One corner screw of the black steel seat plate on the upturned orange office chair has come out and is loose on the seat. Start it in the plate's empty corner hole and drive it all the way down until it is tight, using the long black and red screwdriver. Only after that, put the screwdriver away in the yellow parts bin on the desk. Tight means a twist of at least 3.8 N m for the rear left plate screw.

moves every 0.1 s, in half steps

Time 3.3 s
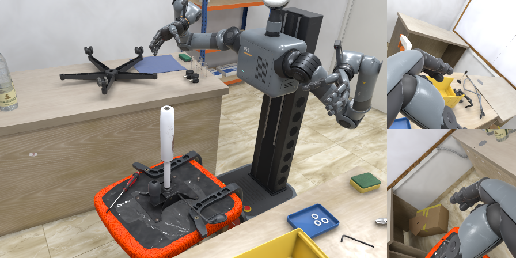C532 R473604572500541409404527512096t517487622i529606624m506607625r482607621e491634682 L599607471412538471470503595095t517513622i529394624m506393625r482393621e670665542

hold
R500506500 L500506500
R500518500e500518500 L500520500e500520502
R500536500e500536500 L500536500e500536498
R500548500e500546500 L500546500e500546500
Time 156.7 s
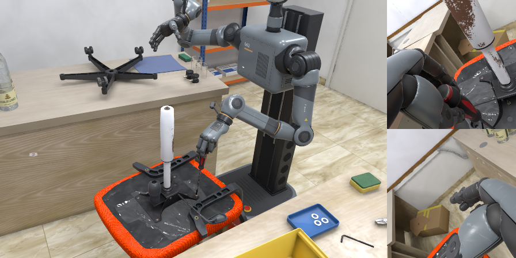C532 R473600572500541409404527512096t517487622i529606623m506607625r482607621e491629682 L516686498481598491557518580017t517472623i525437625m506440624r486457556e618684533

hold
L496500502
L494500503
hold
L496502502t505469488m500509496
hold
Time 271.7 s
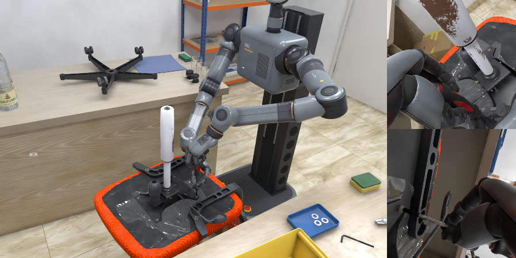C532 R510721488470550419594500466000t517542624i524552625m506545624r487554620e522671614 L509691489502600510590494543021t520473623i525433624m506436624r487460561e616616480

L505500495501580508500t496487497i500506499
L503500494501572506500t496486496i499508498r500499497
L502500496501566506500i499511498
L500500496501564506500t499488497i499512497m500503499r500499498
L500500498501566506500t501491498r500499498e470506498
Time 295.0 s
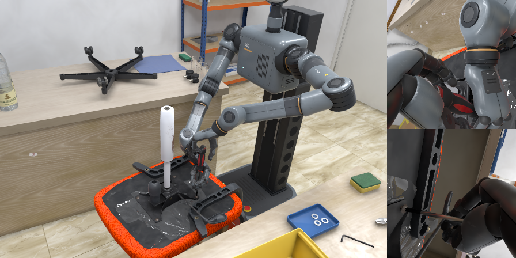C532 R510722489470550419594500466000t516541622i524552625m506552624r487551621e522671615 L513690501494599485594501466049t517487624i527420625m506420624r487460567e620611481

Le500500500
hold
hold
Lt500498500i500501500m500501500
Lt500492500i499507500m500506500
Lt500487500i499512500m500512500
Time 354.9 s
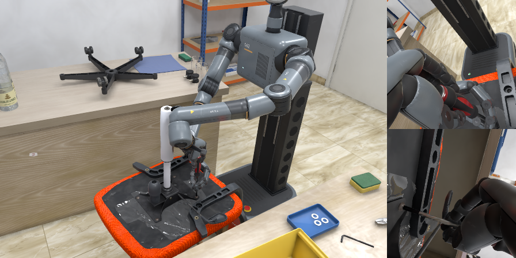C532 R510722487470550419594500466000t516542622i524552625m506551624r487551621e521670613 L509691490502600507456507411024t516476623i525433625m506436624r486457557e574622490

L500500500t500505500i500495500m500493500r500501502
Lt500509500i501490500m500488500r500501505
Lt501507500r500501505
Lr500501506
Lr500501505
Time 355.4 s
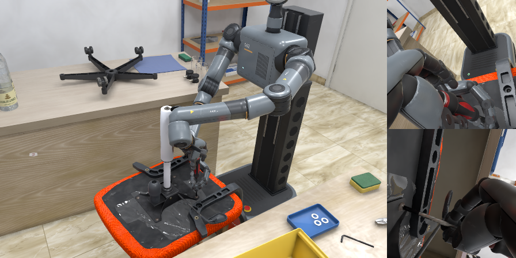C532 R510722487470550419594500466000t516542622i524552625m506551624r487551621e521670613 L509691490502600507455507411043t516484623i526424625m506424624r487459561e574622490

Lr500501504
Lt500499500
Lt500499500r500500501
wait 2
R502500502
R502500504
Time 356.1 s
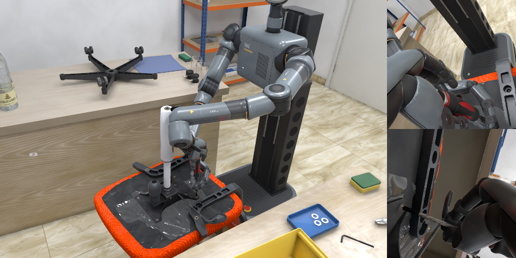C532 R510722488470550419594500466000t516542622i524552625m506551624r487551621e521670613 L509691490502600507455507411044t517484623i526423625m506423624r487460566e574622490

R502500504
R502500504t501505499i500495498m500497499
Rt501509498i499491497m500496499
Rt502510497i499491497m500496499r500499500
Rt502511497i499491497
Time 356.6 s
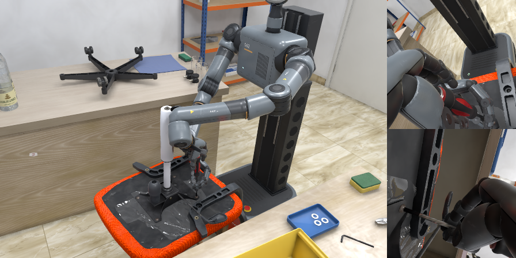C532 R510722488470550419594500466000t516542623i524551625m506550625r487551621e521671614 L509691490502600507455507411044t517484623i526423625m506423624r487460566e574622490

Rm500496498
Rt502512496i499490496 L500500500500492500500
Rr500499500 L498500498500458498500
L496500496499420494500
L499500494499396494500e589484460
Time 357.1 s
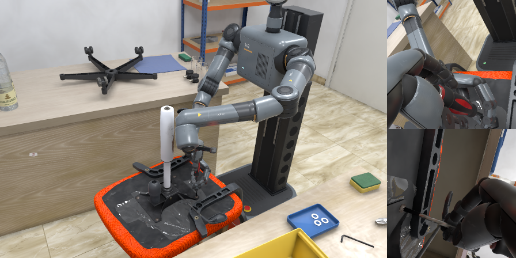C532 R510722488470550419594500466000t515542623i524551625m506550625r487549621e521671614 L508691489503600507494507400044t517484623i526423625m506423624r487460566e580622487

Rt503513496i499490496r500499500 L502500496499384494500
L504498500499380494500
Ri499489496 L500496502499384494500e605454478
Rt503513495r500499500 L500498502498400496500
L500498500498416498500e557450497
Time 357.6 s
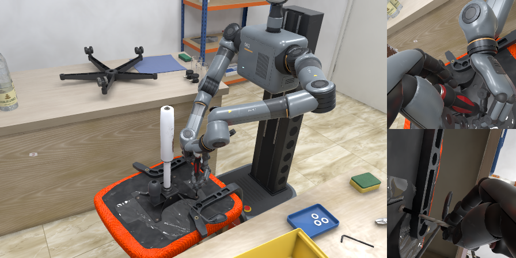C532 R510722488470550419594500466000t516543623i524551625m506550625r487548621e521670614 L509691489503600507581501441044t517484623i526423625m506423624r487460566e605613480

L500500500498424498500
Rt503514495r500499499 L500498500498432498500
Rt503515494m500495497 L502500502498438498500
Ri499488495 L502500504498442498500
L499500506498444498500e524524499
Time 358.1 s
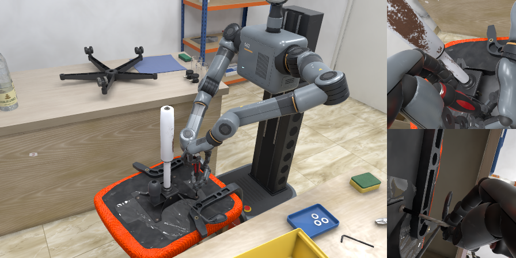C532 R510722488470550419594500466000t516543623i524551625m506550624r487547620e521670614 L509691490503600508600497498044t517484623i526423625m506423624r487460566e613605480

L499500506498434496500e525556497
L500500502498420496500e518570502
L498500500496408496500
L498500500497396494500
L496498502497386494500
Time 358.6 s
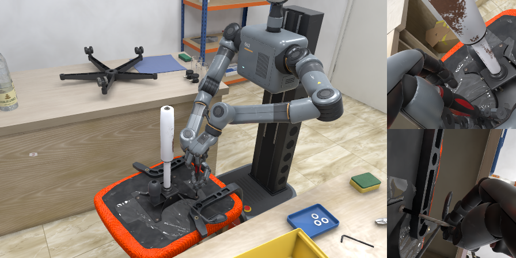C532 R510722488470550419594500466000t516543623i524551625m506550624r487547620e522670614 L509691490502600509568492572044t517484623i526423625m506423624r487460566e613620480

L496498502495382493500e414546510
L498498504495394491500
L500498504497436494500
L500500502498478496500
L502500500
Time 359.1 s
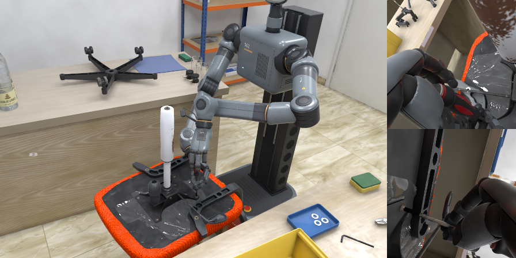C532 R510722488470550419594500466000t516543623i524551625m506550624r487547620e521671614 L508691490502600508513492599044t517484623i526423625m506423624r487460566e597628483

hold
Lt500497500i500504499m500503500
L500500502498502498500t500495500i500505499m500504500
L500500504498504498500i500505500m500504500
L500500502500502500500t500496500i500504500m500504500
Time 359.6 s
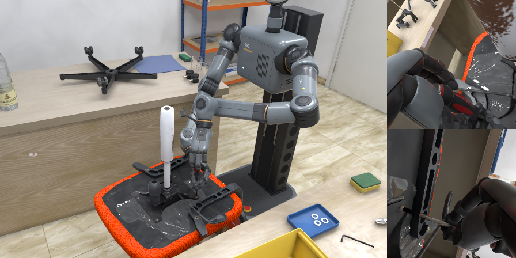C532 R510722488470550419594500466000t516543623i524551625m506550624r487547620e521671614 L508691490503600507515492599035t517480623i526428624m506427624r487460566e597628483

Lt500496500i500504500m500504500
Li500504500m500504500
Lt500496500i500504500m500504500
Lt500496500i500504500m500504500
Lt500496500i500504500m500504500
Lt500501500i500499500m500504500
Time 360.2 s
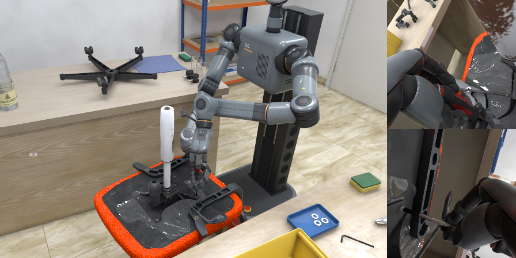C532 R510722488470550419594500466000t516543623i524551625m506550624r487547620e521671614 L508691490503600507515492599025t517475624i525433625m506434625r487460566e597628483

Lt500499500i500501500m500499500
Lt501485496i499507498m500505498r500500499
Lt503473492i499513497m500510496r500500497
Lt502477493i499511497
L500500502500506500500t503477493i499513497m500512496r500500497
L503500508498522502500t503477492i499514496r500500497
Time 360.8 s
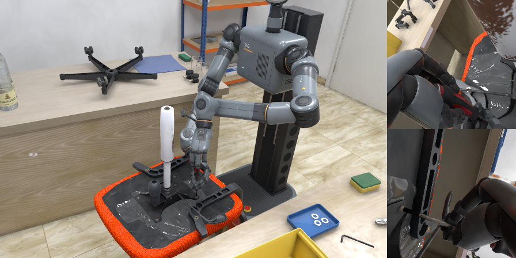C532 R510722488470550419594500466000t516543623i524551625m506550624r487547620e521671614 L508691490503600507516492598021t516472623i525434625m506434624r487460563e597628483

L505502511496544504500t503476492m500512495
L507502511496572504500t503474491i499514495m500512495r500500497e558468487
L507502511498596504500t502471489i499516494m500513494r500500497
L505504509500608504500t500469487i499518493m500513494
Rt503512496i499489496m500496498r500501501 L505504507500610502500t495470488r500499498
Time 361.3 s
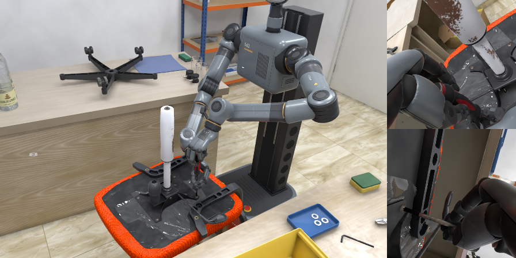C532 R510722489470550419594500465000t516543623i524551625m506550624r487547620e521670614 L509691493502600502576497565018t525470623i525433625m506437623r487460559e612621480

Rt503514495 L504504502502602502500t493471488i498519494r500499498e540454499
Rt503515494i499488495 L502504500504592500500t492471488
Rm500495498r500499500e502500498 L502502498504570502500e502458500
L500502498502536502500t491471488m500511495r500498499
hold
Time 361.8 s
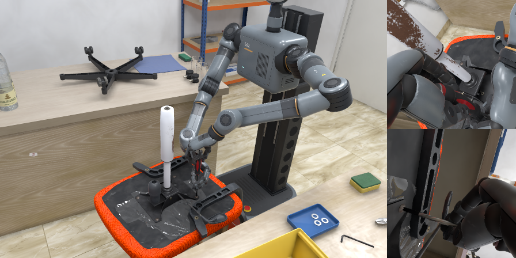C532 R510722488470550419594500466000t515543623i524550625m506550625r487547621e522670614 L509691493501600501600499502018t524471623i525433625m506437623r487458557e617611480

Rr500499499
Lt490471488
hold
L502502502502514498500
L502502500502540498500
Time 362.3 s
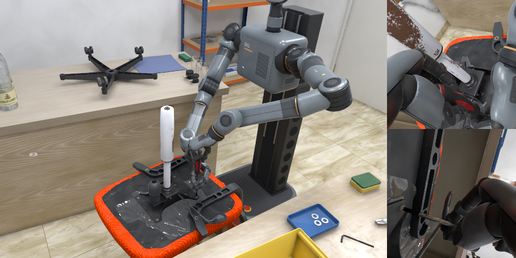C532 R510722488470550419594500466000t515543623i524550625m506550625r487546620e522670614 L510691493501600502600499499019t521471623i525433625m506436624r486457556e617610480

L500502500500548498500t491471488m500513495
L500502502500530500500
hold
hold
hold
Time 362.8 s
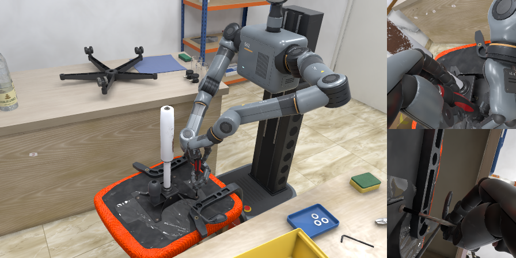C532 R510722488470550419594500466000t515543623i524551625m506550625r487546620e522670614 L510691493500600501597500478019t517471623i525434625m506436624r486457556e615607480

L500504498500528498500
L500504498500554498500
L500504500500566498500e474526499
Re496504504 L502504502500568496500e472552499
L502504502502574496500
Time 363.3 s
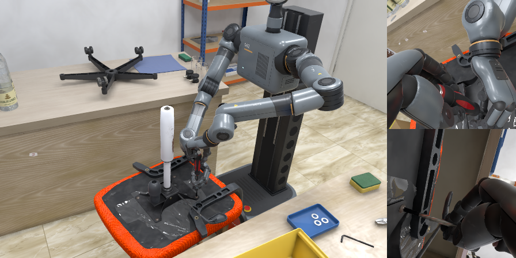C532 R510722488470550419594500466000t515543623i524551625m506550625r487546620e521671614 L509691493501600501580500440019t519471623i525433625m506437624r486457556e610612480

L502504502502564498500
L502504502502538498500t490470487m500511495
hold
Lt500472489i498524492m500509497
Rr500501500 Lt513480493i499518495m500507498
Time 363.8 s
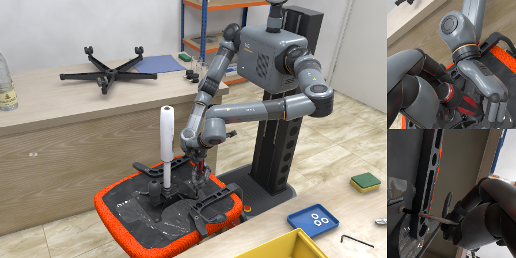C532 R510722488470550419594500466000t516544623i524551625m506550625r487546620e521671614 L510691493501600502559501420000t505458618i525437624m506445621r486457556e605617480

L500500498t514485495i499516495m500506498
Lt513481493i499517494m500507497
hold
Lt510478490i498520493m500508496
Rt503514495m500495497r500501501 Lm500509496
Rt502505498i499494498m500498499r500502501 Lt510478490
Rt501501499i500496498m500499499
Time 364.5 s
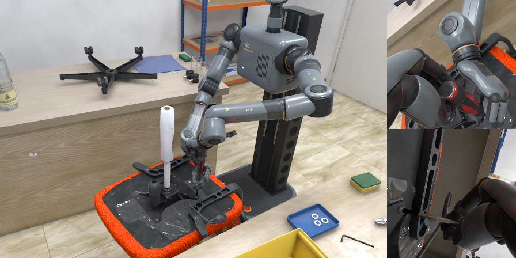C532 R510722488470550419594500466000t516543623i524552625m506550625r487548620e521671614 L510691493501600503559501419000t509458619i525438625m506447622r486457556e604617480

Lt510477490i498521493
hold
Rm500499500
Lt511476490i498522492m500510496
Ri500497499
hold
Lt510475489m500511494
Rt500503499
Li498523491
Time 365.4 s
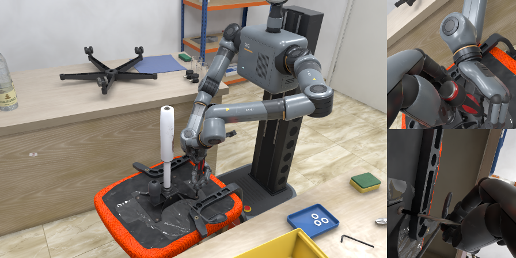C532 R511722488470550419594500466000t516541623i524551625m506550625r487549621e522671614 L510690493501600503559502419000t510458620i525438626m506447623r486457556e604617480

hold
Lt509477489m500513493
Li499512495
L502500500498514500500m500514493
L500500498498542500500
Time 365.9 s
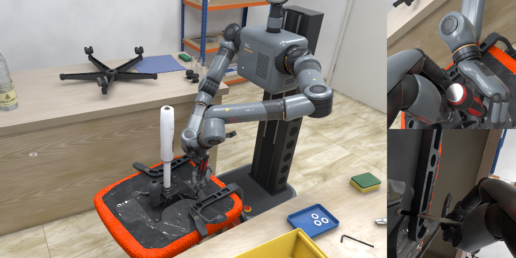C532 R511722488470550419594500466000t516542623i524553626m506550625r487549621e522671614 L510691493501600502556501417000t513453620i524449623m506445624r486457556e603618480

L500502498500564500500t507478489m500515493
Rt500502499i499494498 L500502500500574500500t507480490m500514493
L500500500500562500500
L500500500500532498500t507478489i499512495m500515492
Lt507478488i499513494
